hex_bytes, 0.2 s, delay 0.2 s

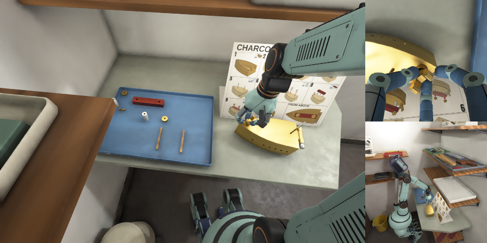R 239 490 306, 0 100 1, -71 -1 70, 19, tips 0 -21 147, 21 12 147, -7 4 147. Base. Head -7 59. Camera 597, 0 86 52, 100 0 0

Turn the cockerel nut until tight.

800800800801800839EC180086F7B17987C37AB8647BD788800800800800800
